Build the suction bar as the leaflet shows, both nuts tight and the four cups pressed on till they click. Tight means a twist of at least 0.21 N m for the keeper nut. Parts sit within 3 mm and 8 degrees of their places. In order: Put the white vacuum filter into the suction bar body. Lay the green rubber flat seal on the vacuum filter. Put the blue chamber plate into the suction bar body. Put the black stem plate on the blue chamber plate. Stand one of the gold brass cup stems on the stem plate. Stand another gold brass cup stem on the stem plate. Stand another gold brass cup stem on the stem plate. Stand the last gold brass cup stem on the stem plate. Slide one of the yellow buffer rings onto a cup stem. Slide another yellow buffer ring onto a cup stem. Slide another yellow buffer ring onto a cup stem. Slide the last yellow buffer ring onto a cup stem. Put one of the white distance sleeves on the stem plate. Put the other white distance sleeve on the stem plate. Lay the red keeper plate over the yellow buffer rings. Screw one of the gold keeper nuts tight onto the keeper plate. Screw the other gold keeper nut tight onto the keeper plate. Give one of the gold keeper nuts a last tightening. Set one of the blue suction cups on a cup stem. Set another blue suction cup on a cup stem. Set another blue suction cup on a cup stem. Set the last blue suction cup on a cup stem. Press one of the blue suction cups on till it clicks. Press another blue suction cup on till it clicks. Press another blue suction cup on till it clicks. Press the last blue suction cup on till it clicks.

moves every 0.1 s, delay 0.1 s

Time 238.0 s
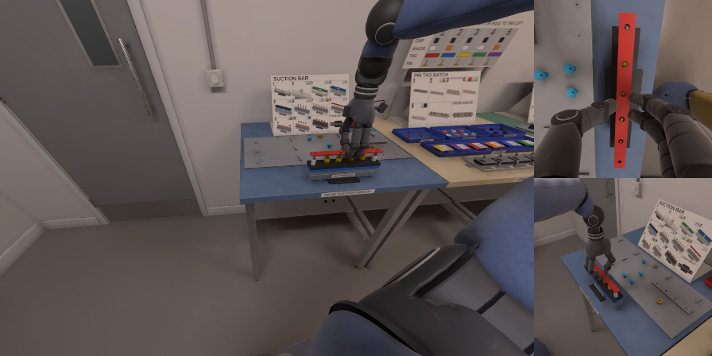C538 R568579392500600500511500401016t500480676i515518678m485519678e642465315

R500503499
R499503499
R499504498
R499504498
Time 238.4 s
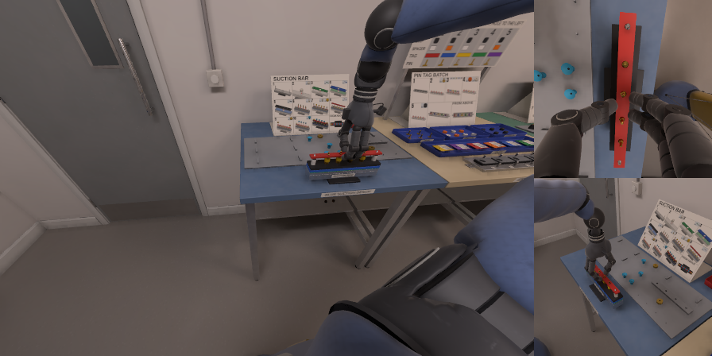C538 R568582393500600500511500401016t500480676i515518678m485519678e642464315

R499503498
hold
R500498499
hold
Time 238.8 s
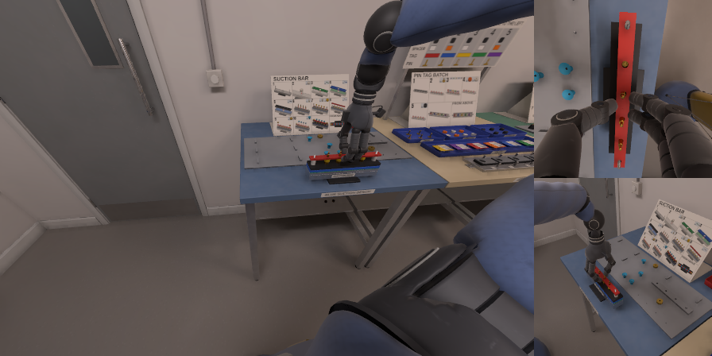C538 R568583392500600500511500401016t500480676i515518678m485519677e642465315

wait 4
Rt500515494i500486495m500488496
R499498499500501500500t500507498i500494498m500495498
Rt500499500i500501500m500501500
Rt500498500i500502500m500502500
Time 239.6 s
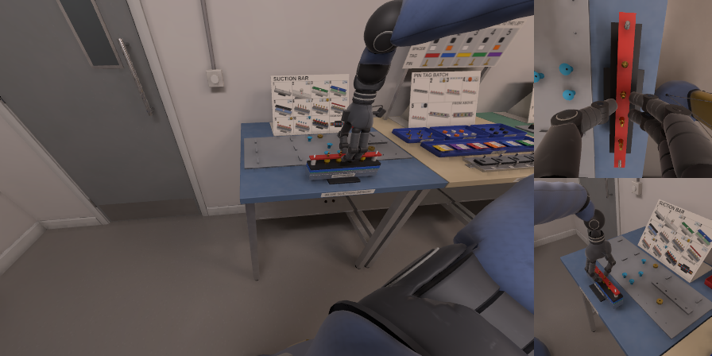C538 R568583393500600500510500401018t500479676i515519678m485520678e642465315

R500497498t500497500i500503500m500503500
R500495498t500501500i500499500m500499500
R499490499t500498500i500503500m500503500
R500485500t500496500i500505500m500504500
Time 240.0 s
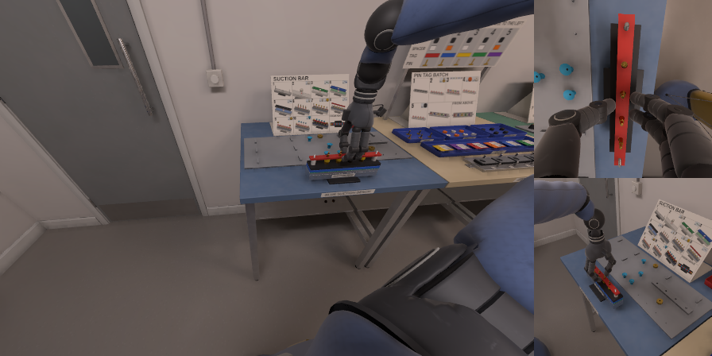C538 R568581392500600500510500401021t500477677i515521678m485521678e642465315

R503479502t500496500
R508476506m500503500
R517481514500499500500
R525489522
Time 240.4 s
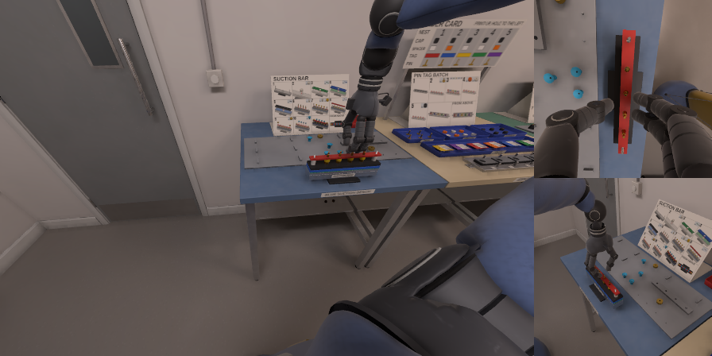C538 R571573395500600500510500401030t500473677i515526678m485525678e640461312

R531496527
R534501530
R535507531
R535512530
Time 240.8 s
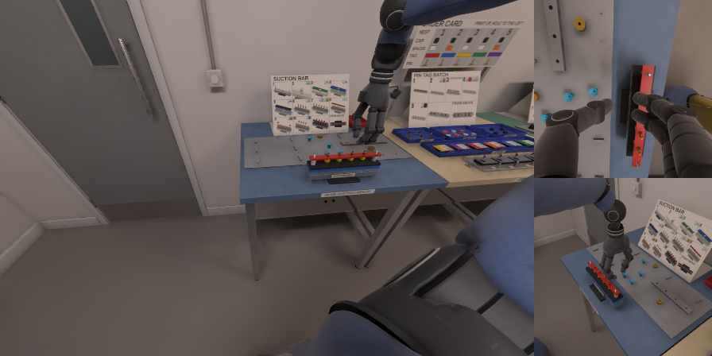C538 R584572408499600500511500401030t500473677i515526678m485526678e640461313

R535516530
R534517529
R533517530
R533517529
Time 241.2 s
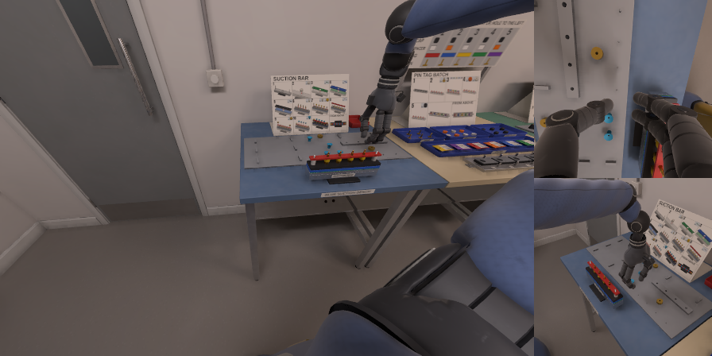C538 R599580421499600499511499401030t500473677i515526678m485526678e640465320

R532517528
R531516527
R526515522
R520513517
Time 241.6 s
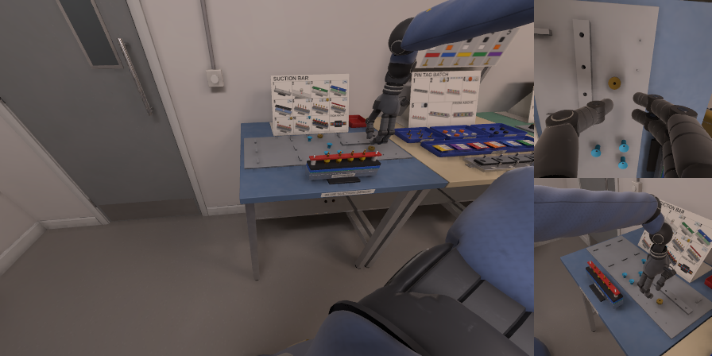C539 R614588435499600499511499401030t500473677i515526678m485526678e638471329

R512511510
R506508505
R502504501
hold
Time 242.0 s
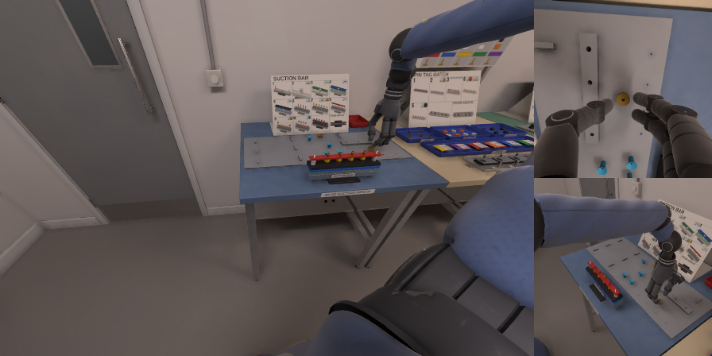C539 R618593439500600500511500401030t500473677i515526678m485526678e638474332

hold
hold
hold
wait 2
R499500498
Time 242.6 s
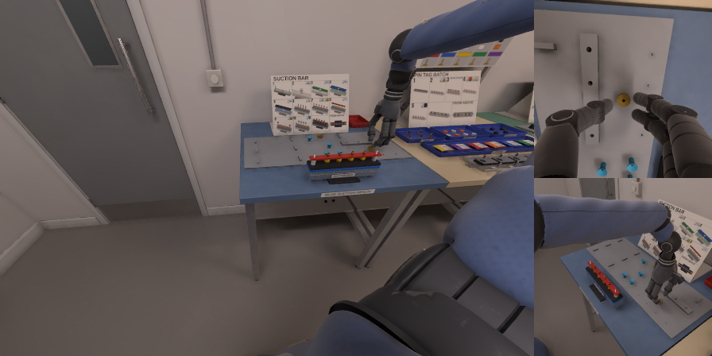C539 R618593439500600500511500401030t500473677i515526678m485526678e638474332

R498503498
R499508499
R499512499
R500512498
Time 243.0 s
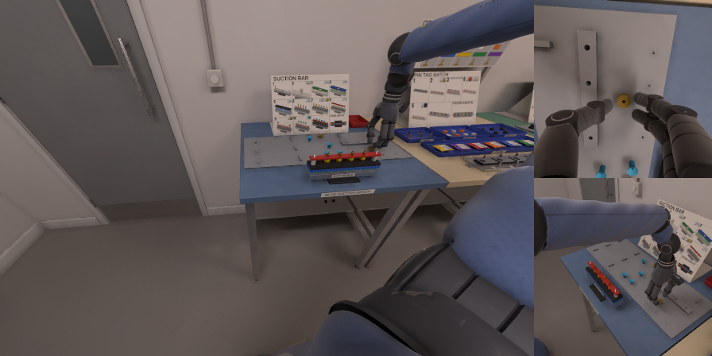C538 R618596439500600500511500401030t500473677i515526678m485526678e639475333

R500509498
R500504499
R499501499
hold
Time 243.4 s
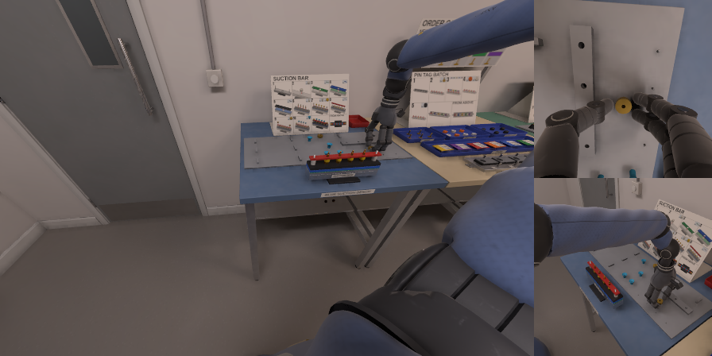C539 R618600439500600500511500401030t500473677i515526678m485526678e640477334

hold
Rt500499500
hold
Rt500504500i500495500m500496500
Rm500495500
Rt500505500i500494500
Rt500505500i500494500m500495500
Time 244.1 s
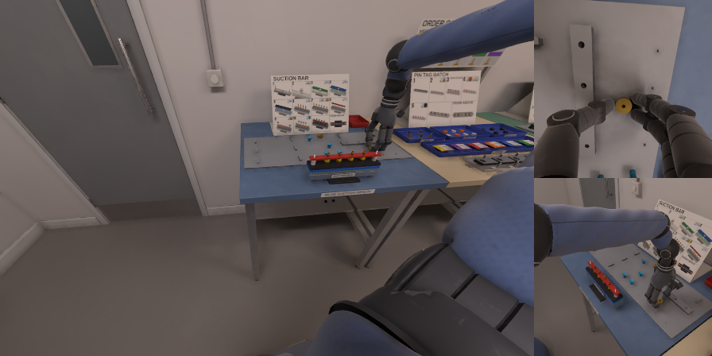C539 R618600439500600500511500401025t500475677i515523678m485523678e640477334

Rt500505500i500495500m500495500
Rt500505500i500494500m500495500
Rt500501500i500498500m500499500
Rt500504498i500497498m500498499
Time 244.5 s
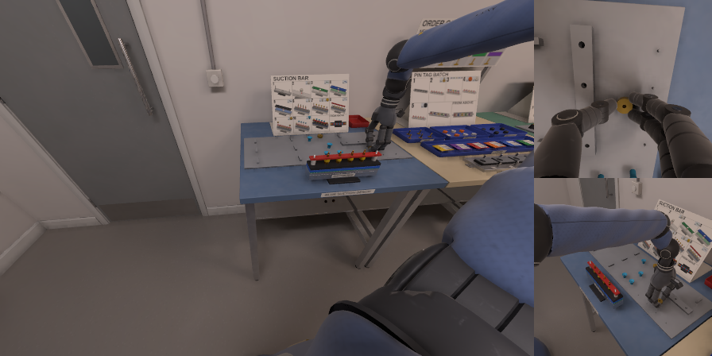C539 R618600439500600500511500401017t500479677i515518679m485519678e640477334

Rt500507497i500495497m500496498
Rt500509497i500494498m500495498
Rt500508497i500494498m500495498
Rm500494498
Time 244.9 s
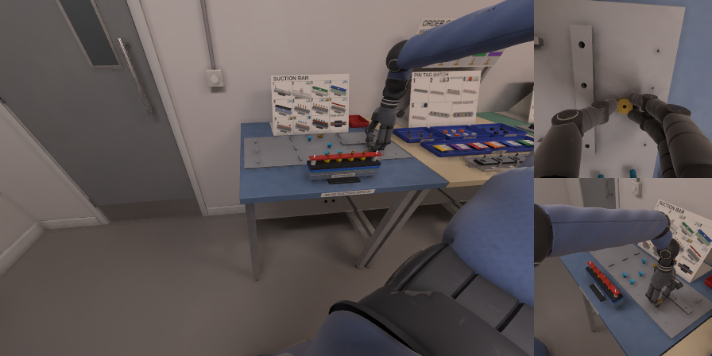C539 R618600439500600500511500401015t500480676i515518678m485519678e640477334

hold
hold
R499494498500499500500
R499489497500498500500
R496482492500491500500
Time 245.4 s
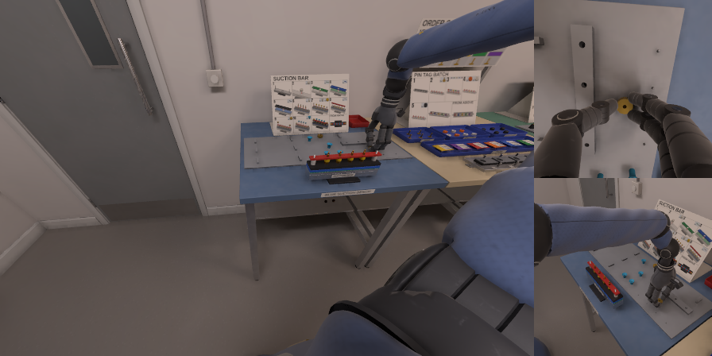C539 R618599438500600500512500401015t500480676i515517678m485519678e640477334

R493478485500483500500
R489478478500472500500
R487480473500464500500
R486481471499461500500
